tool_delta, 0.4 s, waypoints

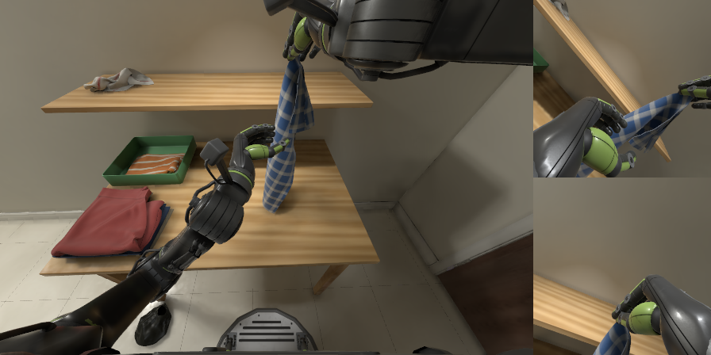R 46 80 416, -29 69 66, 6 -67 74, 0, tips 12 46 124, 21 47 125, 3 56 126, -12 47 122, -28 49 109. L 23 223 345, 82 0 58, 58 0 -82, 38, tips 15 -20 124, 21 -73 125, 4 -73 125, -12 -74 122, -27 -76 109. Base. Head 0 46. Camera 604, 0 72 70, 100 0 0

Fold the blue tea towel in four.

R500500500500500500500t507528486i497484492m501490495r500501500l500500500 L500502504501500500501t500500500i500500500m500500500r500500500l500500500 B500499500
